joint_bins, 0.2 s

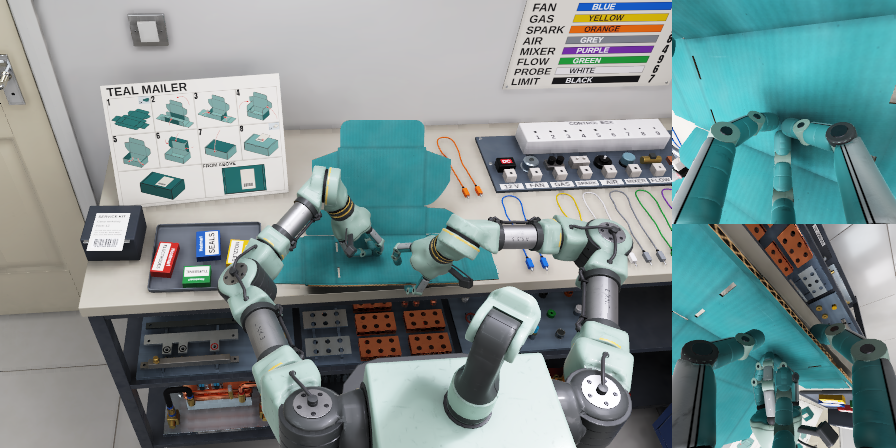R joints 88 29 -83 122 -143 98 130, 485 -35 881, 39 25 -89, -40 91 7, 50, tips 0 -31 146, 34 18 148, -27 16 147. L joints 73 20 -61 71 -124 105 128, 586 36 836, -4 -48 -88, -43 80 -42, 5, tips 0 6 143, 12 -7 147, -9 -7 145. Torso joints 246. Base. Camera -388 264 1977, 68 -10 -73, -10 -99 4

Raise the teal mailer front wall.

122 130 139 104 149 117 111 60 128 128 128 126 127 127 128 128 128 128 128 128 128 128 128 128 49 128 131 129 128 128 128 126 128 129 128 128 128 128
